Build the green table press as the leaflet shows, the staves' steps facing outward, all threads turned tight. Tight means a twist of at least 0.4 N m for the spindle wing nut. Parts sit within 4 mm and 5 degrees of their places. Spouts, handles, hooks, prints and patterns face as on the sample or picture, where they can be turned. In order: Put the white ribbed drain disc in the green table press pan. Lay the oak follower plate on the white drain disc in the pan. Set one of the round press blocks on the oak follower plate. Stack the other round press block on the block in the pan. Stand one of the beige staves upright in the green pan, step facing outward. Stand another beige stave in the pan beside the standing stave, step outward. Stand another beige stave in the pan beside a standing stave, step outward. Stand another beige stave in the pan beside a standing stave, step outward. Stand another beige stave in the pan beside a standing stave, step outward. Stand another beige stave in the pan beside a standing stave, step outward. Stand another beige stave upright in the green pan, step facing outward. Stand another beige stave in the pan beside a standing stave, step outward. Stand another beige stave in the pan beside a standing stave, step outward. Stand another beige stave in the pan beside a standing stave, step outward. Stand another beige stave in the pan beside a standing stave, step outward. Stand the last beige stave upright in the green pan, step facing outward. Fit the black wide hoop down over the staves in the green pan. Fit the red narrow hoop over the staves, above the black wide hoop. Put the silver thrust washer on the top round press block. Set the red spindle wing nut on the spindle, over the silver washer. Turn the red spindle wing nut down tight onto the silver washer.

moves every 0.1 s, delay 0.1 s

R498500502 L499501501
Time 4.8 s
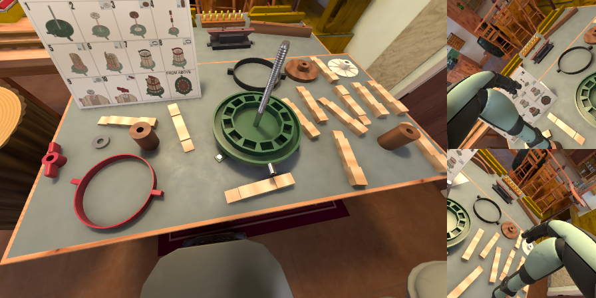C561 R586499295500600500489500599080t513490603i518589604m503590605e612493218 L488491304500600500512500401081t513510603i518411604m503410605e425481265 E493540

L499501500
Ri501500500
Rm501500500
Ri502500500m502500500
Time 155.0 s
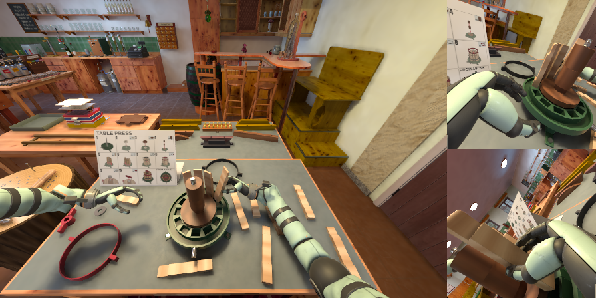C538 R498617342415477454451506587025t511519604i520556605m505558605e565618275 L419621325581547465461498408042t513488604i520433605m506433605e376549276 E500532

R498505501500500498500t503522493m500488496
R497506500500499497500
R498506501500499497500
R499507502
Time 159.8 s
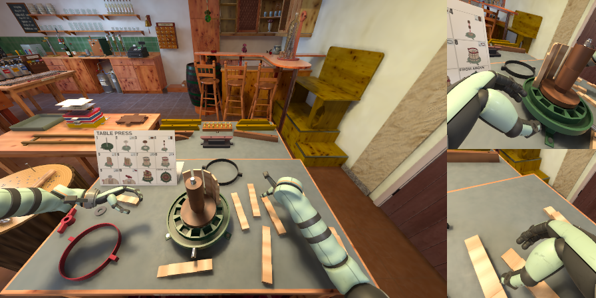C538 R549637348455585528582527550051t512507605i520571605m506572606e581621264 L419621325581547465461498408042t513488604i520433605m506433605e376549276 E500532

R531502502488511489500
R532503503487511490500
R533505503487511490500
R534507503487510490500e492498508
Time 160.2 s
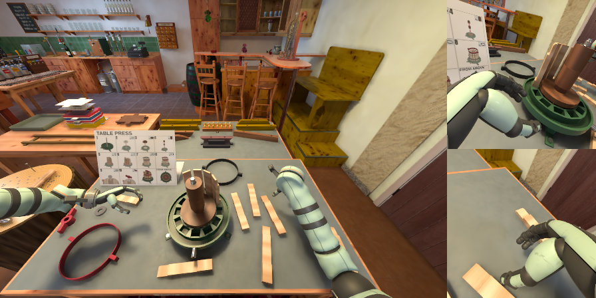C538 R564637348473595519593520530051t512507605i520571605m506572606e576620269 L419621325581548465461498408042t513488604i520433605m506433605e376549276 E500532

R534508504486510491500e494496509
R534510505486510492500
R532512504486510492500
R531513504486510492500
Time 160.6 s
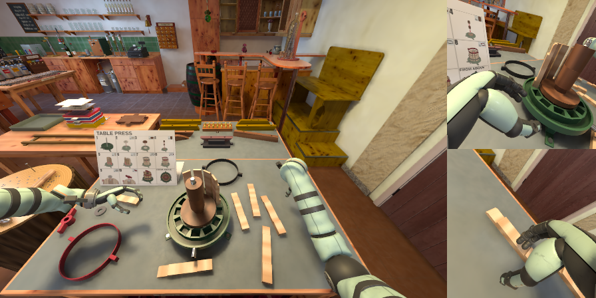C538 R579640348488599502599511511051t512507605i520571605m506572606e574616276 L419621325581548465461498408042t513488604i520433605m506433605e376549276 E500532

R527513505487509493500
R522513505489507494500
R516511504493504496500
R510508503496502497500
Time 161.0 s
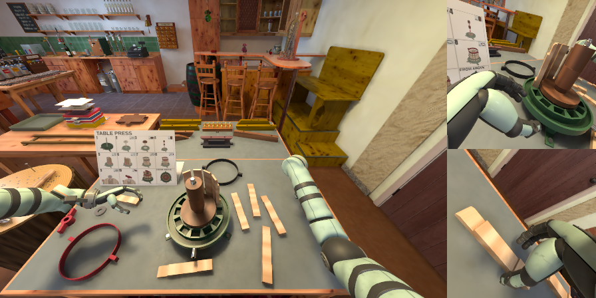C538 R591644348497599485600502497051t512507605i520571605m506572606e573610284 L419621325581548465461498408042t513488604i520433605m506433605e376549275 E500532

R505505503498501498500
hold
hold
R500512504500500501500t500502500i500497500m500497500
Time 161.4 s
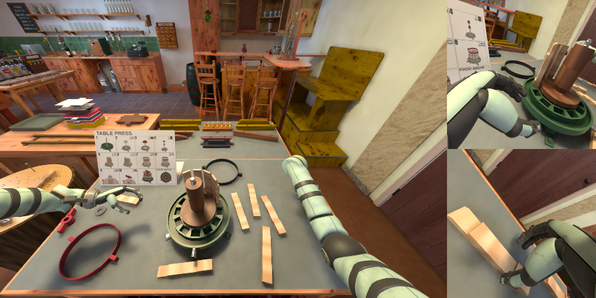C538 R593645348500598483600500495051t512507605i520571605m506572606e574608286 L419621325581548465461498408042t513488604i520433605m506433605e376549275 E500532

R501520504t500504500i500495500m500495500
R501522504m500495500
R501521504t500504500i500495500m500494500
R500514504t500504500i500495500m500494500
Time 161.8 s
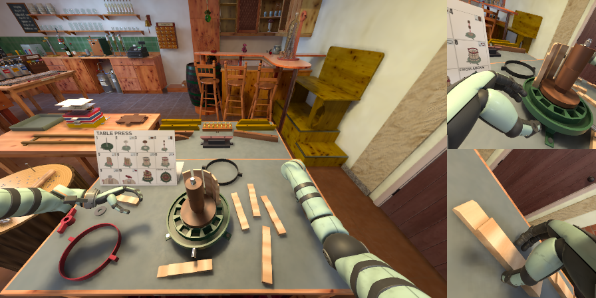C538 R593651348499598483600500495044t512511605i520567605m506567606e575608286 L419621325581548465461498408042t513488604i520433605m506433605e376549275 E500532

R500507504t500504500i500495500m500494500
Rt500504500i500495500m500494500
R500506504499500501500t500504500i500494500m500494500
Rt500505500i500494500m500494500
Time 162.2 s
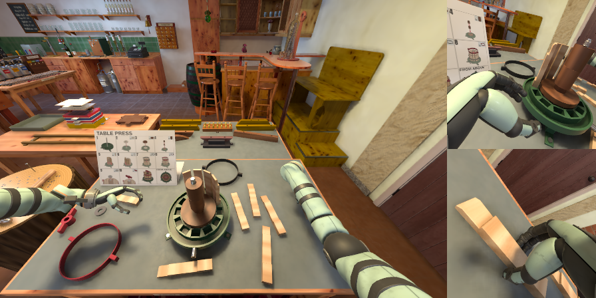C538 R593653349499599483600500495035t513515605i520564606m506560606e575607286 L419621325581548465461498408042t513488604i520433605m506433605e376549276 E500532

Rt500505500i500494500m500494500
R499506503t500501499i500493499m500498499
Ri500493499
Ri500493500
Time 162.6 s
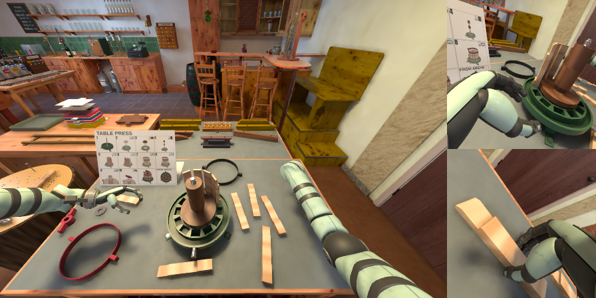C538 R593653349499598482600500495030t513516605i520561606m506557606e575607287 L419621325581547465461498408042t513488604i520433605m506433605e376549276 E500532

Rt500501500
Rt500501500i500494500
Ri500491499
Ri500491499
Ri500491499
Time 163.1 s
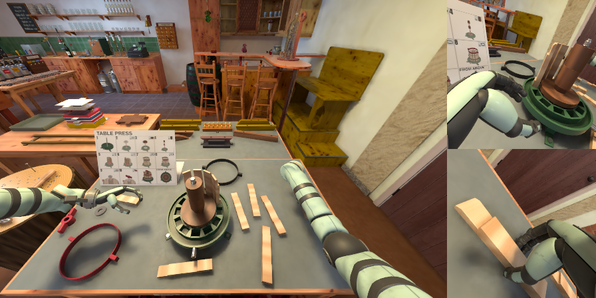C538 R593653349500598483600499495029t513516604i520558606m506557605e575607287 L419621325581548465461498408042t513488604i520433605m506433605e376549276 E500532

Rt500506499i499495498m499497499
R499508504t501515497i498492497m499494498
Rt502523494i498489496m499491496
R499507503t502523494i498487496m500490496
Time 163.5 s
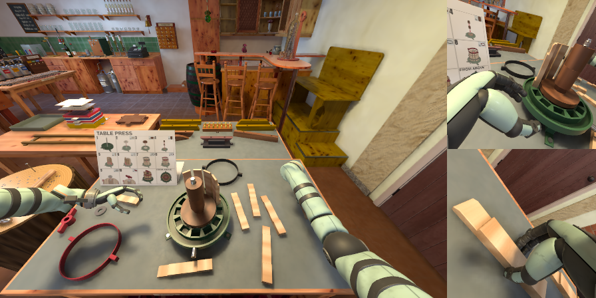C538 R593653349500598483600500495026t512516604i520555606m505556605e575607287 L419621325581547465461498408042t513488604i520433605m506433605e376549276 E500532

R498505502
R497502502499499502500
R497496502500498502500
R496490502501498503500t502519495i499489497m499492497
